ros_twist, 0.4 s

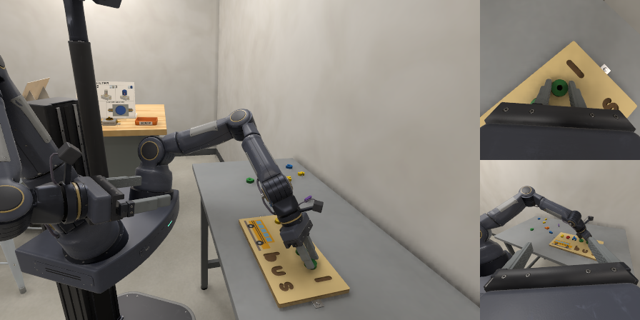R 295 -225 293, 51 84 -17, 86 -52 4, 110. L 657 -18 33, 54 -16 -83, -28 -96 0, 32. Base. Camera 581 -654 558, -21 91 -36, 97 24 5

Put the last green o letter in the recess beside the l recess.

right_twist: {linear: {x: 0.000, y: 0.000, z: 0.000}, angular: {x: 0.00, y: 0.00, z: 0.00}}
right_gripper: {position: 0.110}
left_twist: {linear: {x: 0.002, y: 0.000, z: 0.001}, angular: {x: 0.02, y: -0.01, z: 0.00}}
left_gripper: {position: 0.047}
cmd_vel: {linear: {x: 0.000, y: 0.000}, angular: {z: 0.000}}
